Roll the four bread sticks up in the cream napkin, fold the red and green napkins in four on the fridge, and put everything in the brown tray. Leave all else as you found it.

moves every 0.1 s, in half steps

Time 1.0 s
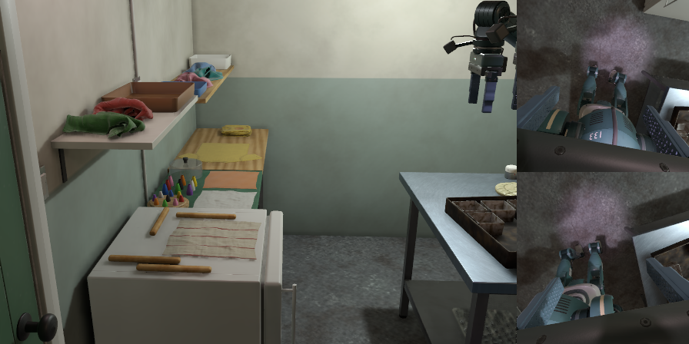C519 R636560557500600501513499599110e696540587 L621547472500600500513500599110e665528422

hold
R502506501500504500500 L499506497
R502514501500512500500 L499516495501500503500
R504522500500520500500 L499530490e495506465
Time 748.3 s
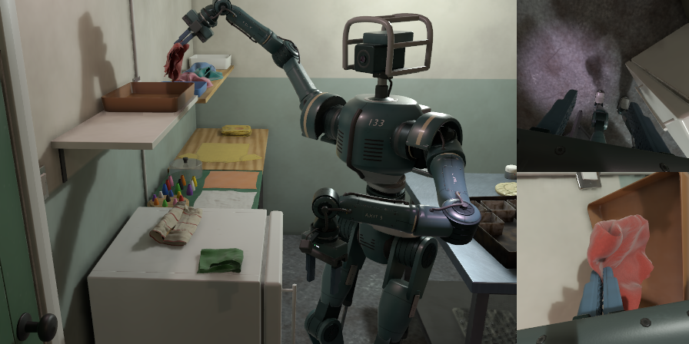C519 R428534714423564507564577494004e526545730 L539664522500600500436500577067e614617514

hold
R487500506
R473502510501500503500
R457504514500500504500
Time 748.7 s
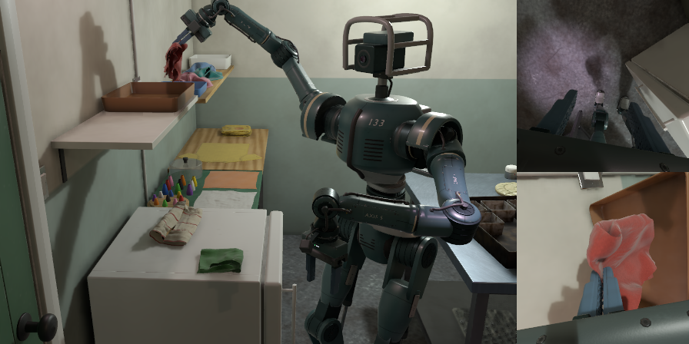C519 R425534715423563507563577494004e525545729 L539664522500600500436500577067e614617514

R449506516500500507500
R446508517500500507500
R447510515500500507500
R450512515500500507500
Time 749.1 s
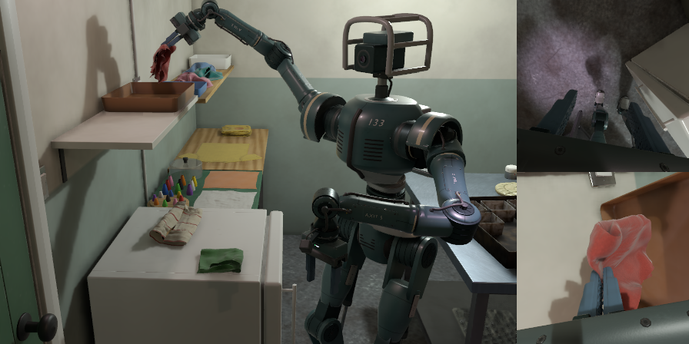C519 R414536719420560507560580494004e518546726 L539664522500600500436500577067e614617514

R451512513502500508500
R451512513502500508500
R452516511500502507500
R453518509499502506500
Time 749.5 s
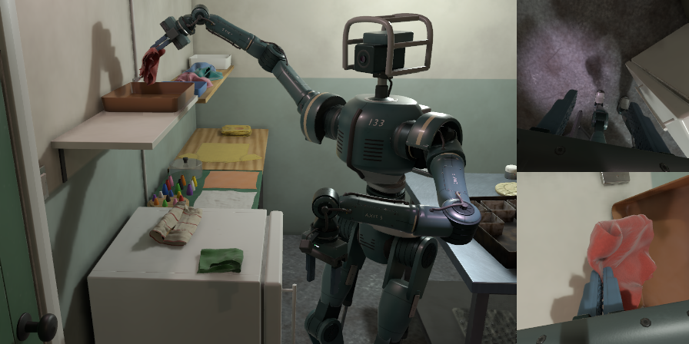C519 R403539721417555508555583495004e512548723 L539664522500600500436500577067e614617514

R454520508501500505500
R457524507501500505500
R457530507500500504500
R458534505500500504500
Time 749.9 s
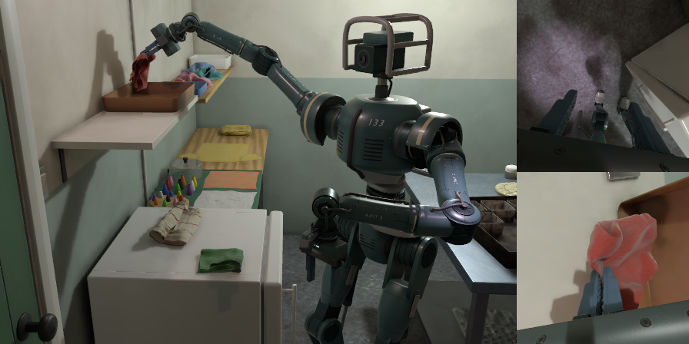C519 R393544723415553508552585495004e506550719 L539664522500600500436500577067e614617514

R461536503501500505500
R469528501
R478518501
R490510501499500502500
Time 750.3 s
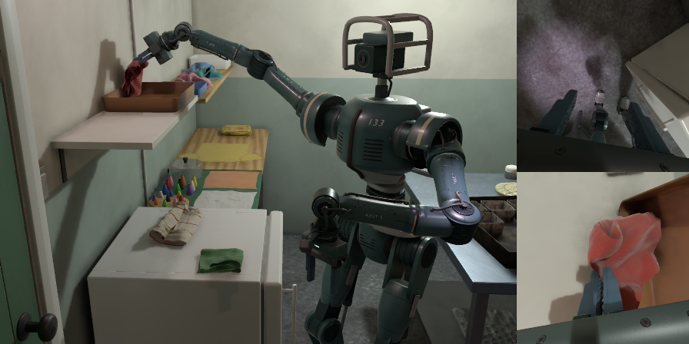C519 R386550723414550508550586496004e502553717 L539664522500600500436500577067e614617514

hold
hold
hold
hold
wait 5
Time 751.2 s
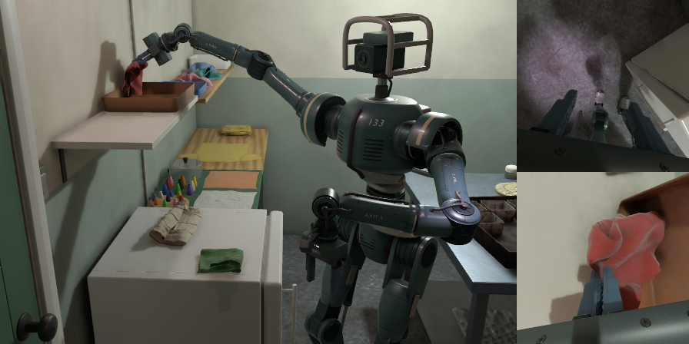C519 R386551723414550508550587495004e502554717 L539664522500600500436500577067e614617514

R505504499501500498500
R511510497500500496500
R517516498500500493500
R520518498498500492500
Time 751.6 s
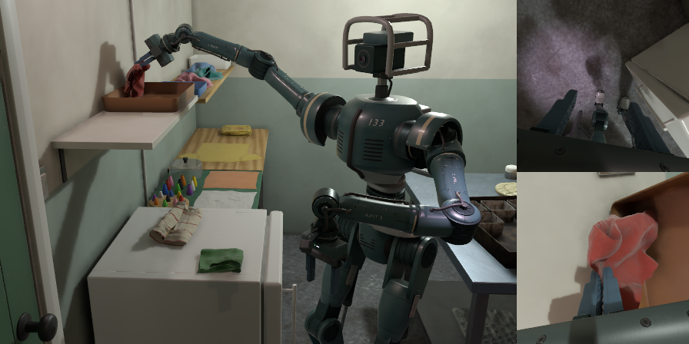C519 R389553723416553508553585495004e504554719 L539664522500600500436500577067e614617514

R523518497499500490500
R525518496499500490500
R525518496499500490500
R527516497499500490500
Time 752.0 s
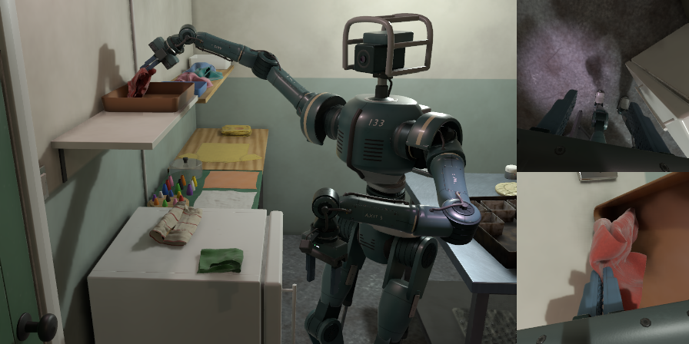C519 R394557722420559508559581494004e507554723 L539664522500600500436500577067e614617514

R527516497499500490500
R525514496501500491500
R521510496500500493500
R515506497
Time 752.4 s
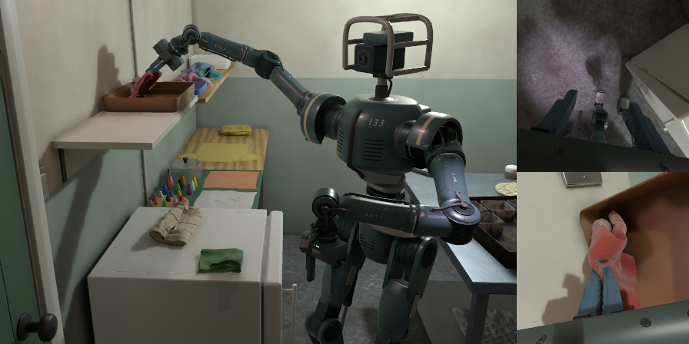C519 R399560722423564508563577494004e510554726 L539664522500600500436500577067e614617514

R507504500499498497500
hold
hold
hold
hold
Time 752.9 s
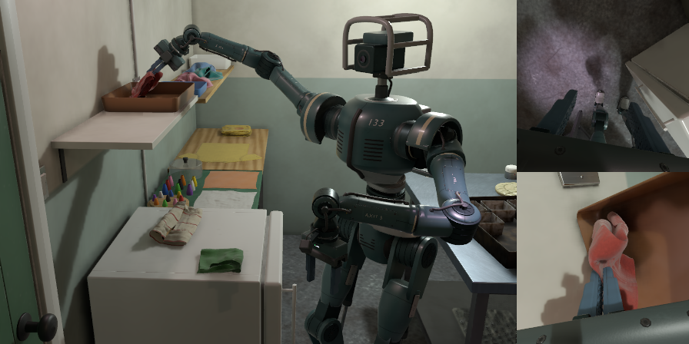C519 R400560722424564507564577494004e510554726 L539664522500600500436500577067e614617514

R507504500500500496500
R515512497499500490500
R523518497497500485500
R524524498498500480500
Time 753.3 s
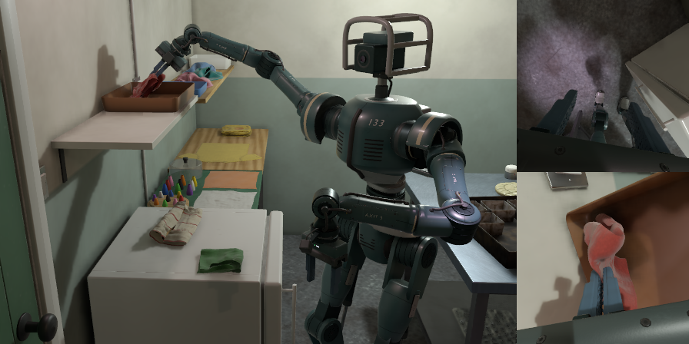C519 R403563721429571506570571494004e510554726 L539664522500600500436500577067e614617514

R523528500499500478500
R520530498499500478500
R515530497497500477500
R512530500498500476500
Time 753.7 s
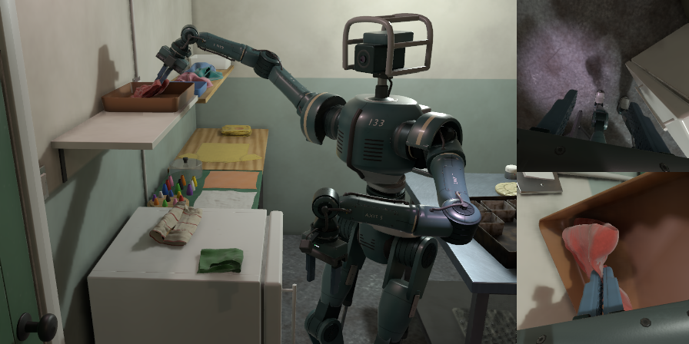C519 R407569721442581505581558493004e509553724 L539664522500600500436500577067e614617514

R511532502498502476500
R509532501499502478500
R507526500498500483500
R504518500498500487500
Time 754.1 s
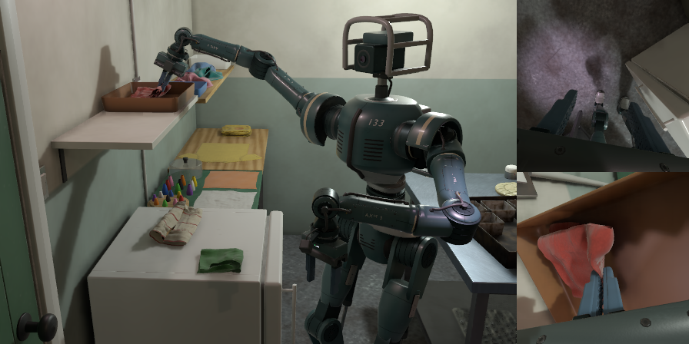C519 R409575721455589504589546492004e504553719 L539664522500600500436500577067e614617514

R503510499
hold
hold
hold
R496504502501500498500
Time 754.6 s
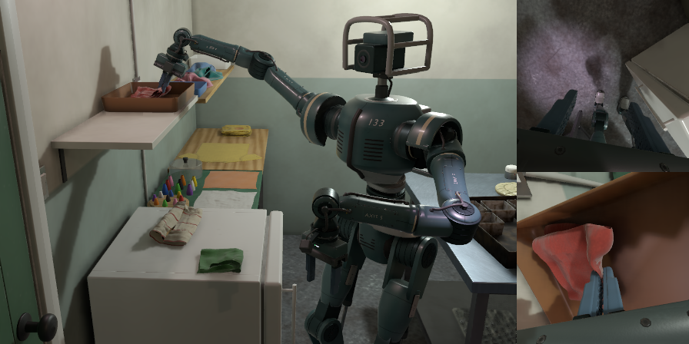C519 R409576721456590504589544491004e503553718 L539664522500600500436500577067e614617514

R492508502
R490510501499500497500
R490510501
hold
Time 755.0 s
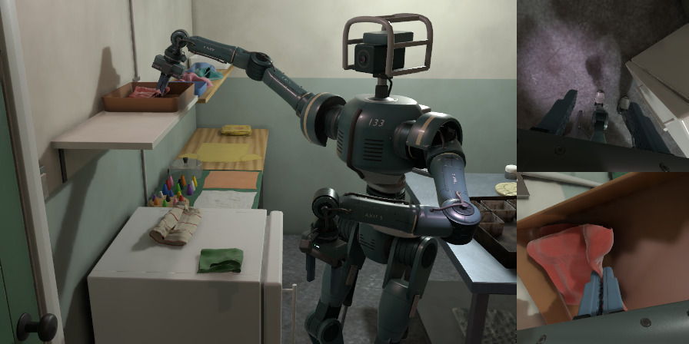C519 R407578721458591504590543491004e501554716 L539664522500600500436500577067e614617514

R497502501
hold
hold
R503498499500500500505
R505498499500500500509
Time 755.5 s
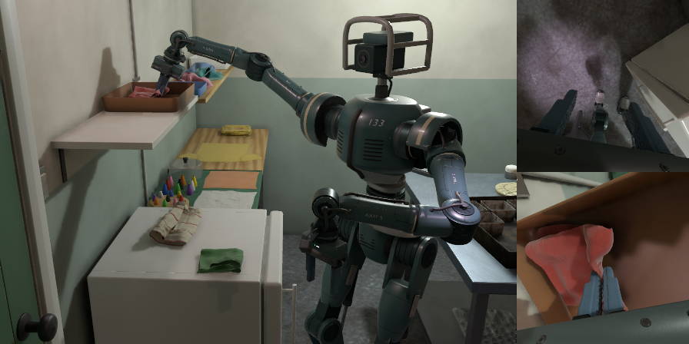C519 R407578721458590504590543491007e501554716 L539664522500600500436500577067e614617514

R507496500
R507498500500500500507
R505498499
R505498499500500500507
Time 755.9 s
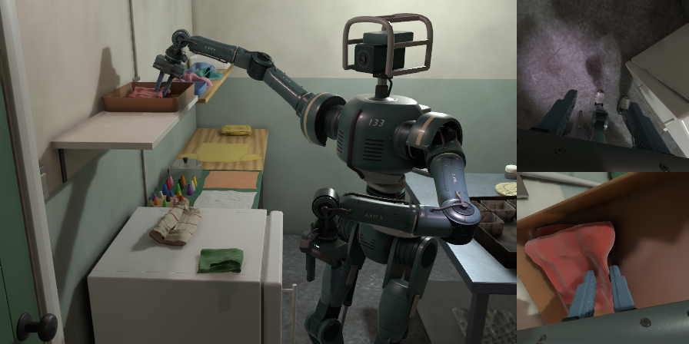C519 R408578721457590504590543491020e502554718 L539664522500600500436500577067e614617514

R507496500
R507496500500500500506
R507496500
R505496499500500500507
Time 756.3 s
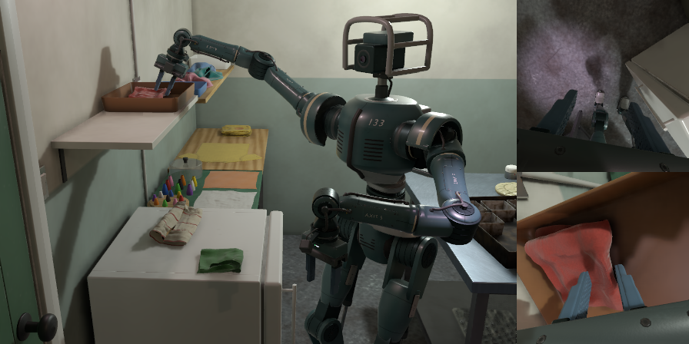C519 R410577721457590504590543491033e504554719 L539664522500600500436500577067e614617514

R505498499
R507498500501500498506
R507496500
R505496499
